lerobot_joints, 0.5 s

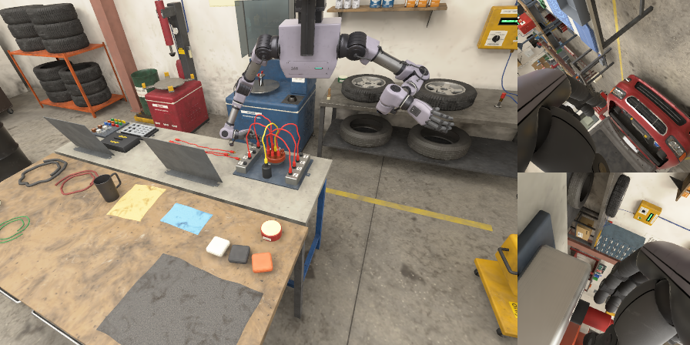R joints -32 33 50 -75 103 -60, 62 -308 88, 48 83 -27, -86 51 3, 31, tips 15 23 124, 23 70 125, 5 69 125, -12 41 61, -27 37 56. L joints -27 62 131 -18 -101 0, 318 585 446, -25 95 -18, -93 -19 30, 96, tips 15 12 123, 26 -105 124, 5 -106 125, -16 -106 122, -40 -102 103. Torso joints 693. Base. Camera 1492 164 1019, -75 -25 -61, -26 96 -8
{"right_j1.pos": -31.8, "right_j2.pos": 33.2, "right_j3.pos": 50.3, "right_j4.pos": -75.3, "right_j5.pos": 102.7, "right_j6.pos": -59.7, "right_grip.pos": 33, "right_thumb_x.pos": 14.6, "right_thumb_y.pos": 23.5, "right_thumb_z.pos": 124.3, "right_index_x.pos": 22.5, "right_index_y.pos": 69.9, "right_index_z.pos": 125.2, "right_middle_x.pos": 5.0, "right_middle_y.pos": 69.4, "right_middle_z.pos": 125.2, "right_ring_x.pos": -11.5, "right_ring_y.pos": 41.3, "right_ring_z.pos": 60.9, "right_little_x.pos": -27.1, "right_little_y.pos": 37.5, "right_little_z.pos": 56.2, "left_j1.pos": -26.9, "left_j2.pos": 61.9, "left_j3.pos": 130.8, "left_j4.pos": -17.8, "left_j5.pos": -100.9, "left_j6.pos": -0.3, "left_grip.pos": 100, "left_thumb_x.pos": 15.0, "left_thumb_y.pos": 12.0, "left_thumb_z.pos": 123.1, "left_index_x.pos": 25.9, "left_index_y.pos": -105.4, "left_index_z.pos": 124.4, "left_middle_x.pos": 5.0, "left_middle_y.pos": -106.2, "left_middle_z.pos": 125.3, "left_ring_x.pos": -16.1, "left_ring_y.pos": -106.4, "left_ring_z.pos": 121.7, "left_little_x.pos": -39.7, "left_little_y.pos": -102.0, "left_little_z.pos": 103.2, "t1.pos": 692.9, "forward.pos": 0.0, "left.pos": 0.0, "turn_left.pos": 0.0}

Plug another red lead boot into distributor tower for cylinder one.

{"right_j1.pos": -33.1, "right_j2.pos": 35.8, "right_j3.pos": 48.8, "right_j4.pos": -73.4, "right_j5.pos": 104.8, "right_j6.pos": -61.4, "right_grip.pos": 31, "right_thumb_x.pos": 14.6, "right_thumb_y.pos": 24.5, "right_thumb_z.pos": 124.3, "right_index_x.pos": 22.5, "right_index_y.pos": 69.1, "right_index_z.pos": 125.2, "right_middle_x.pos": 5.0, "right_middle_y.pos": 70.3, "right_middle_z.pos": 125.3, "right_ring_x.pos": -11.5, "right_ring_y.pos": 40.3, "right_ring_z.pos": 65.9, "right_little_x.pos": -27.1, "right_little_y.pos": 37.5, "right_little_z.pos": 59.2, "left_j1.pos": -26.8, "left_j2.pos": 61.8, "left_j3.pos": 130.8, "left_j4.pos": -17.8, "left_j5.pos": -100.8, "left_j6.pos": -0.4, "left_grip.pos": 100, "left_thumb_x.pos": 15.0, "left_thumb_y.pos": 12.0, "left_thumb_z.pos": 123.1, "left_index_x.pos": 25.9, "left_index_y.pos": -105.4, "left_index_z.pos": 124.4, "left_middle_x.pos": 5.0, "left_middle_y.pos": -106.2, "left_middle_z.pos": 125.3, "left_ring_x.pos": -16.1, "left_ring_y.pos": -106.4, "left_ring_z.pos": 121.7, "left_little_x.pos": -39.7, "left_little_y.pos": -102.0, "left_little_z.pos": 103.2, "t1.pos": 692.9, "forward.pos": 0.1, "left.pos": -0.1, "turn_left.pos": 0.0}
